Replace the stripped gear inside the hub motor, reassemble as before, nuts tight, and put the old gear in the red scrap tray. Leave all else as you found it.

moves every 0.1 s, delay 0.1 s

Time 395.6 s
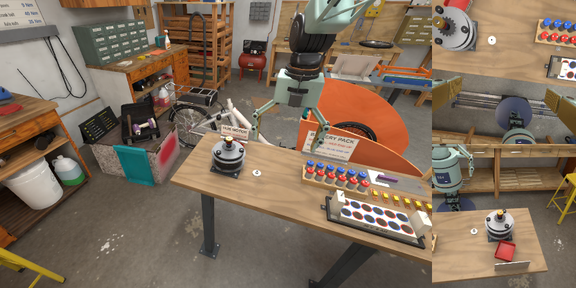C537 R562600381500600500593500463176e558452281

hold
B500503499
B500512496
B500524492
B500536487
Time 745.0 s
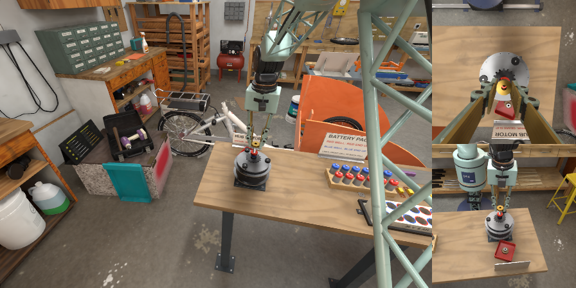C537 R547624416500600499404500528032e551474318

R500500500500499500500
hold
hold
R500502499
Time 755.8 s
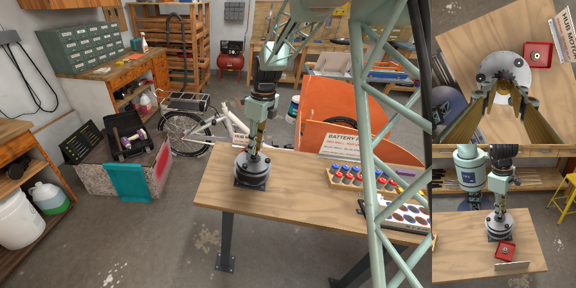C537 R546631416500600500573500568032e551477321

R500500500500541500500
R500500500500540500500
R500500500500540500500
R500500500500540500500
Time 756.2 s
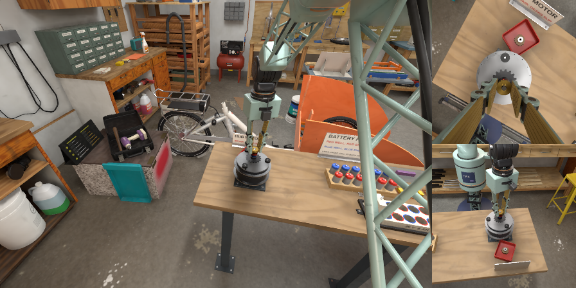C537 R546631416500600500599500514032e551477321

R500500500500540500500
R500500500500541500500
R500501500500541500500
R500501500500540500500
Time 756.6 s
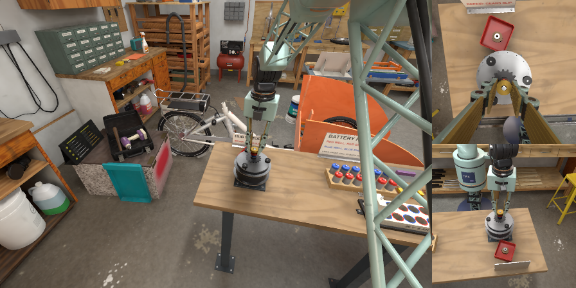C537 R546631416500600500589500454032e551477321

R500501500500540500500
R500501500500541500500
R500501500500540500500
R500501500500540500500
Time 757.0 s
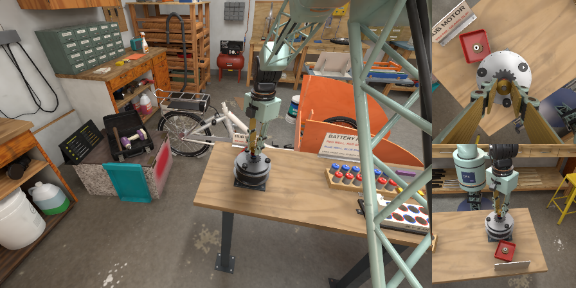C537 R546631416500600500547500412032e551477321

R500501500500540500500
R500501500500541500500
R500501500500541500500
R500501500500540500500
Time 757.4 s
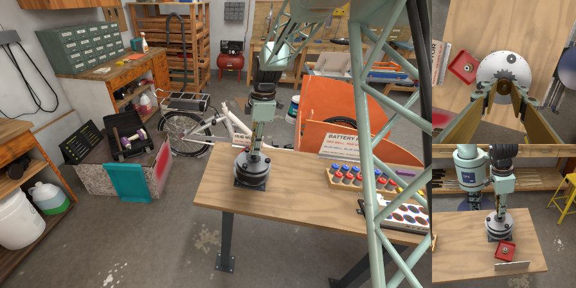C537 R546631416500600500487500401032e551477321

R500501500500540500500
R500501500500541500500
R500501500500540500500
R500501500500536500500
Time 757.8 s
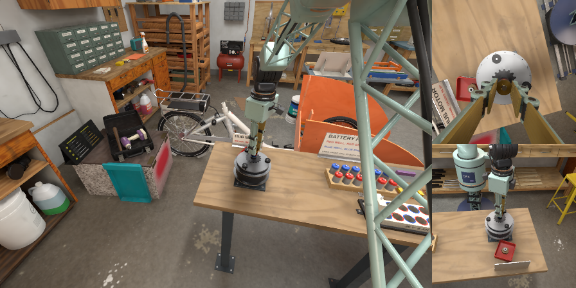C537 R546631416500600500432500426032e551477321

R500501500500522500500
hold
hold
R500501500500499500512
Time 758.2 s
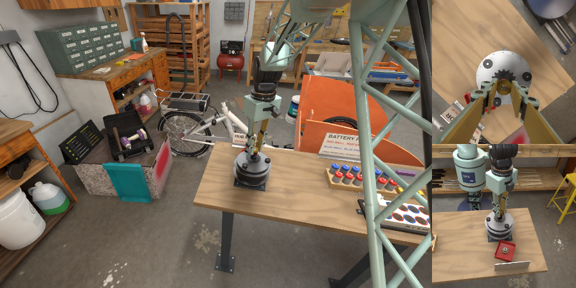C537 R546631416500600500411500454032e551477321

hold
hold
hold
hold
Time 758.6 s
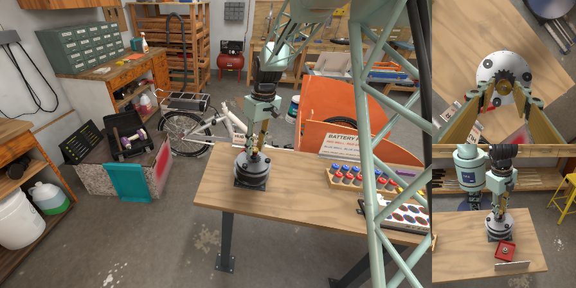C537 R546632416500600500412500453044e551477321

R500499500500490500500
R500500500500473500500
R500500500500462500500
R500500500500459500500
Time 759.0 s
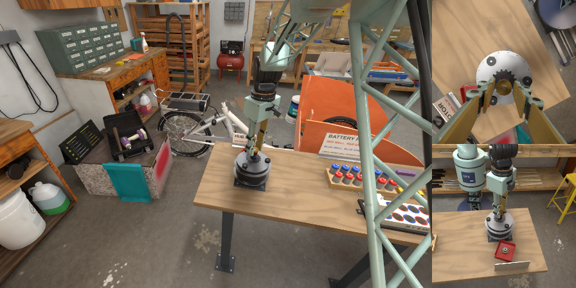C537 R547632416500600500427500432044e551477321

R500500500500460500500
R500500500500460500500
R500500500500460500500
R500500500500460500500
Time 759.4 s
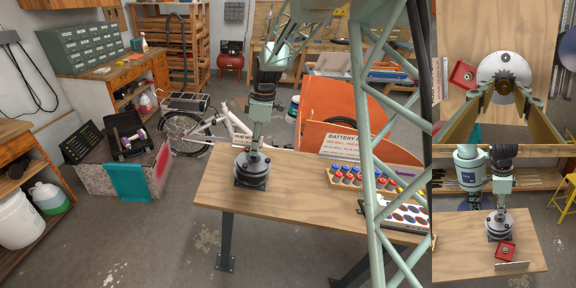C537 R547632416500600500479500402044e551477321

R500500500500459500500
R500500500500459500500
R500500500500460500500
R500500500500460500500
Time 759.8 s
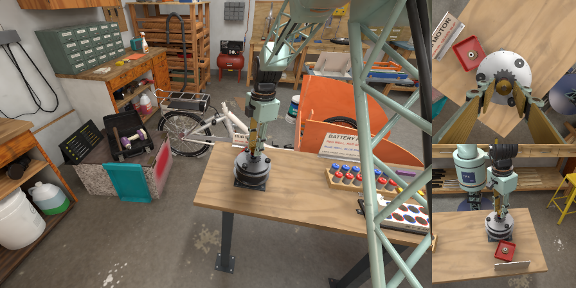C537 R546632416500600500540500408044e551477321

R500500500500460500500
R500500500500460500500
R500500500500460500500
R500500500500459500500
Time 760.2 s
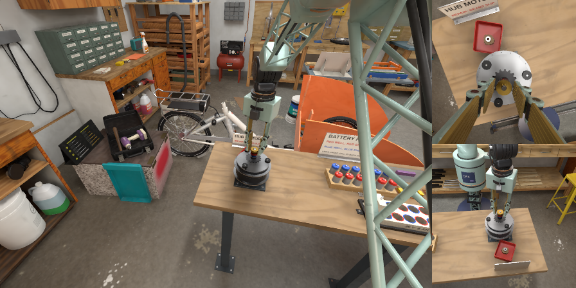C537 R546632416500600500585500447044e551477321

R500500500500460500500
R500499500500460500500
R500500500500460500500
R500500500500460500500
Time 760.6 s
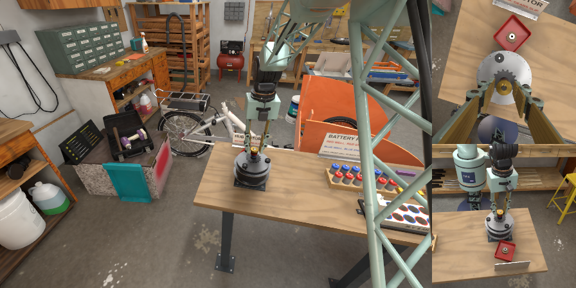C537 R546631416500600500600500506044e551477321

R500500500500460500500
R500500500500459500500
R500500500500460500500
R500500500500460500500
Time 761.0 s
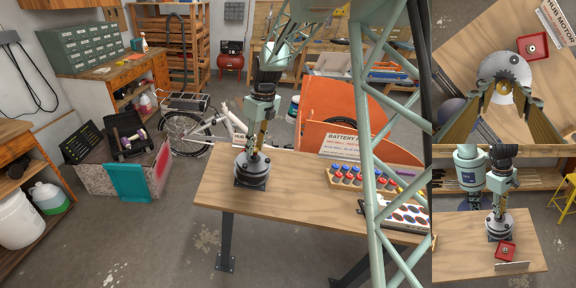C537 R546632416500600500578500562044e551477321

R500500500500460500500
R500500500500459500500
R500500500500459500500
R500500500500460500500
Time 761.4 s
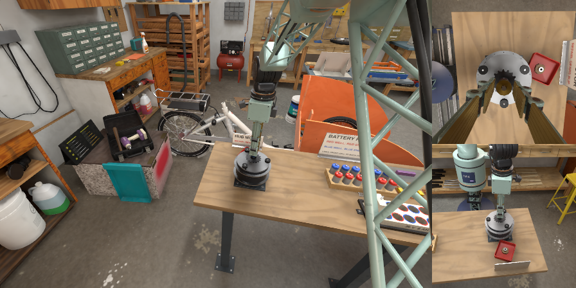C537 R546632416500600500528500596044e551477321

R500500500500460500500
R500500500500460500500
R500500500500461500500
R500500500500473500500
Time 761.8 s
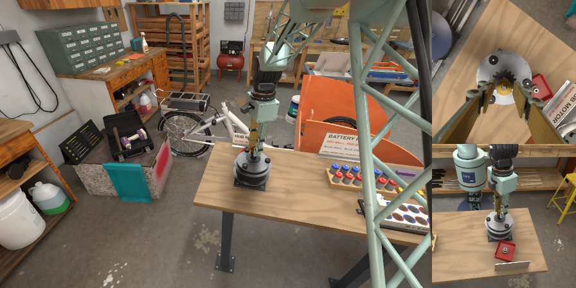C537 R546632416500600500468500595044e551477321

R500500500
hold
R500500500501500500460
R500500500500500500460
